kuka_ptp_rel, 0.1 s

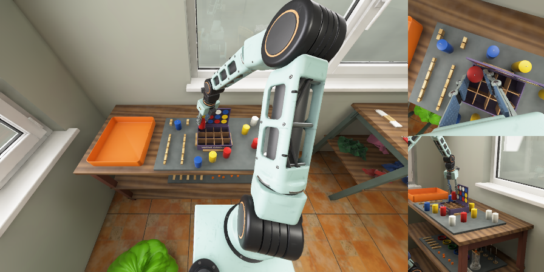R joints 10 36 27 105 -19 26 -9, 574 141 159, 25 18 -95, 57 -82 0, 43. Torso joints 347. Base. Head 0 52. Camera -4 134 737, 62 0 -78, 0 -100 0

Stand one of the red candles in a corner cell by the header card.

PTP_REL {A1 -0.03, A2 0.08, A3 -0.10, A4 0.08, A5 -0.02, A6 -0.21, A7 -0.02}
GRIP(39.0)
